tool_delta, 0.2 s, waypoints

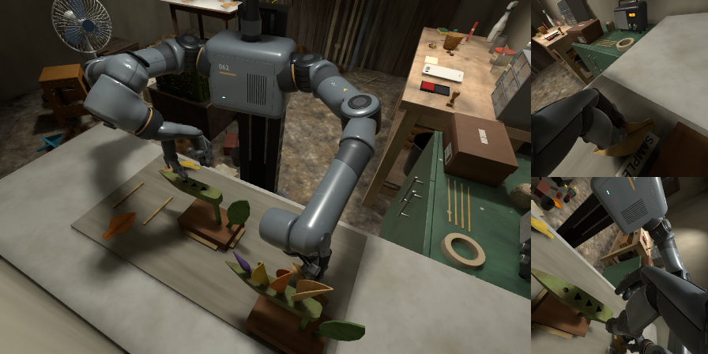R -156 441 466, 29 91 -28, 64 3 77, 46, tips 17 16 124, 26 78 125, 6 78 124, -13 40 67. L 145 636 285, 2 95 -30, -78 -17 -60, 0, tips 17 -40 123, 24 -52 124, 6 -52 123, -14 -42 56. Base. Camera 691, 3 71 70, 100 -4 0

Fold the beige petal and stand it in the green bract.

R499499504512503501480t500512500i499488500m500489500r500500499 L503501477497495506501t503481491i499511495m500507496r500500500 B500500500
